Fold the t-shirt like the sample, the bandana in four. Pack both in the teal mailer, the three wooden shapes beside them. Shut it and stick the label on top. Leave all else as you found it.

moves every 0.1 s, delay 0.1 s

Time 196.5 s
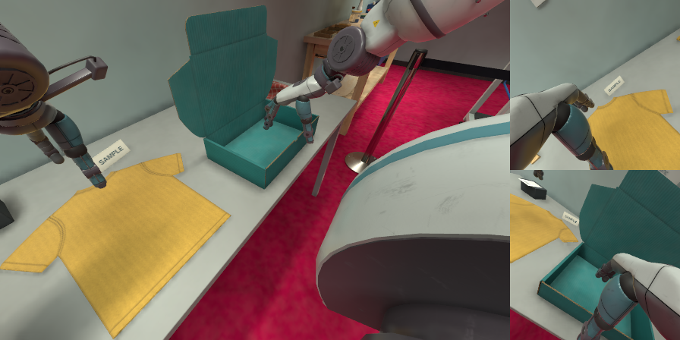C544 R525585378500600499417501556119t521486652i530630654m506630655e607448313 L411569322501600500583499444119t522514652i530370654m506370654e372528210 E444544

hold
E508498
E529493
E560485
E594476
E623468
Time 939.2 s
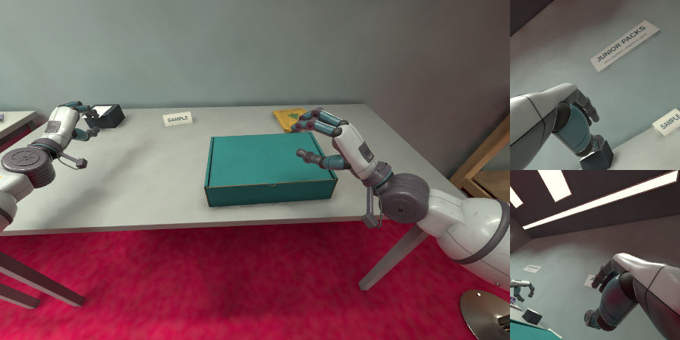C542 R528568352426526562480403517050t521523653i530593654m506594654e659584243 L357588407495549587503587451030t521467653i529417654m506417654e340583236 E495542

B526537500
B524535500
B523533500
B520531499
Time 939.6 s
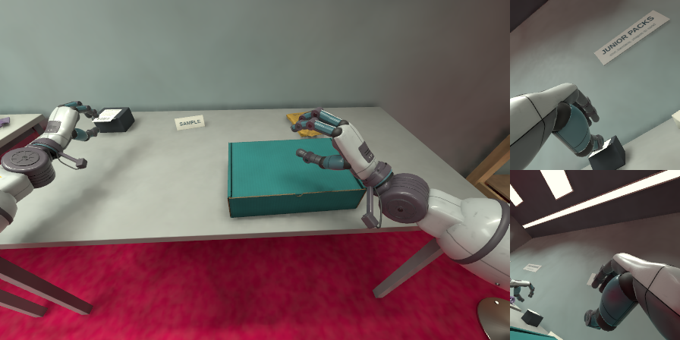C542 R529568352426526562480403517050t521523653i530593654m506594654e659584243 L357588407495549587503587451030t521467653i529417654m506417654e340583235 E495542

B518527499
B515522500
B512517500
B508512500
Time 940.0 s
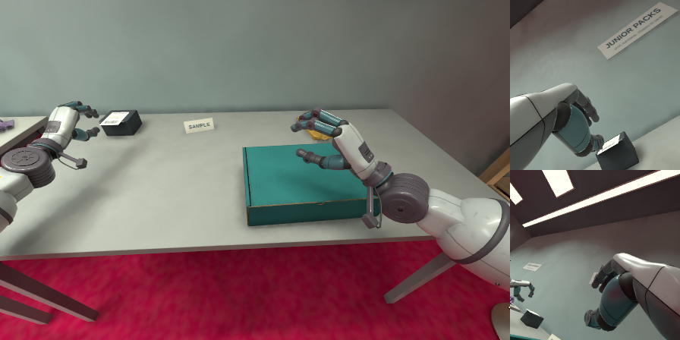C542 R529568352426526562480403517050t521523653i530593654m506594654e660584243 L357588407495549587503587451030t521467653i529417654m506417654e342583235 E495542

B505507500
hold
hold
hold
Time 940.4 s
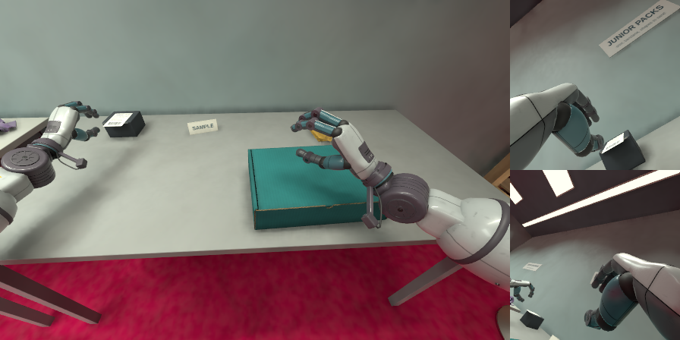C542 R529568352426526562480403517050t521523653i530593654m506594654e661584242 L357588407495549587503587451030t521467653i529417654m506417654e342583234 E495542

hold
Le496490501
Le493482502
Le493480502
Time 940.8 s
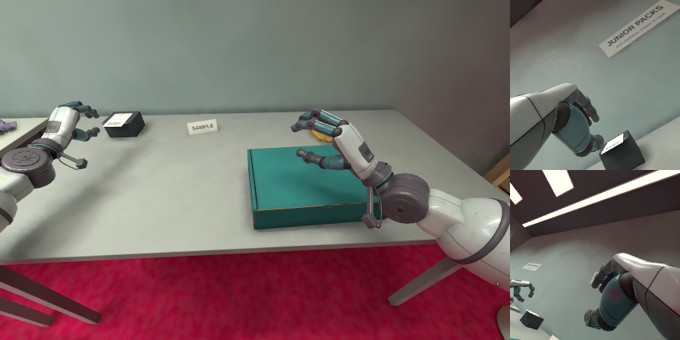C542 R529568352426526562480403517050t521523653i530593654m506594654e661584242 L357587407495549587503587451030t521467653i529417654m506417654e341579235 E495542

Le494481503
Le494480503
Le494480503
Le495481503
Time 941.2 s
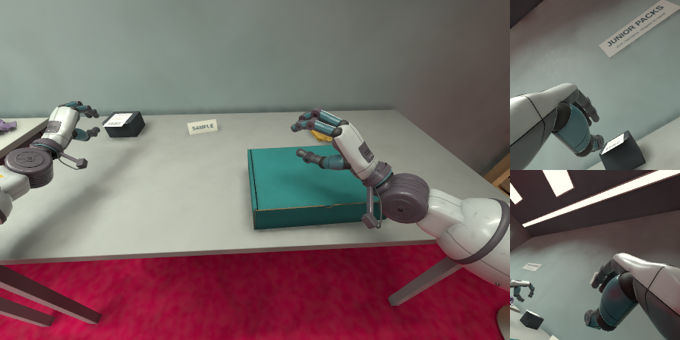C542 R528568352426526562480403516050t521523653i530593654m506594654e661584242 L357587407495549587503587451030t521467653i529417654m506417654e338572236 E495542

Le496482503
Le496482503
Le497484505
Le497483504
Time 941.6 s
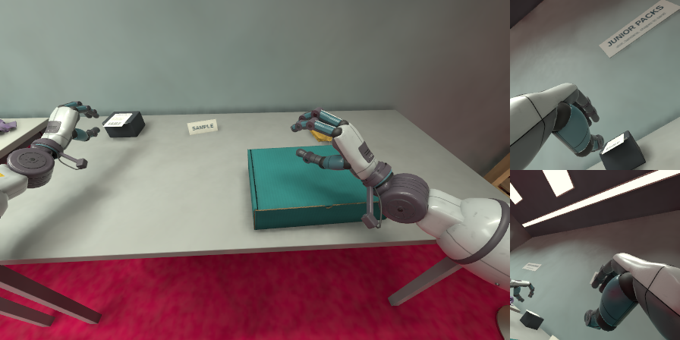C542 R528568352426526562480403517050t521523653i530593654m506594654e661584242 L357587407494549587503587451030t521467653i529417654m506417654e337564237 E495542

Le498484505
L500500500e498484504
Le498484504
Le498483503
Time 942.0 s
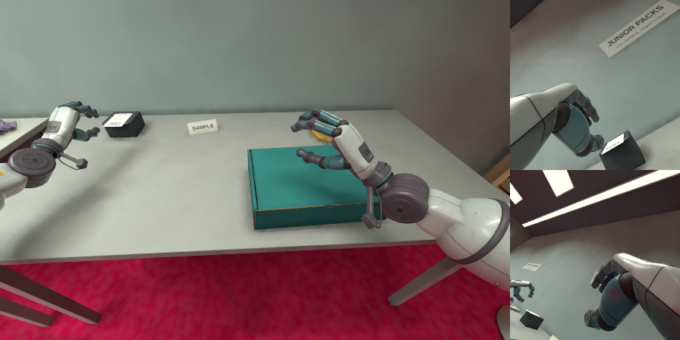C542 R528569352426526562480403516050t521523653i530593654m506594654e661584242 L357588407495549587503587451030t521467653i529417654m506417654e336558239 E495542

hold
hold
hold
hold
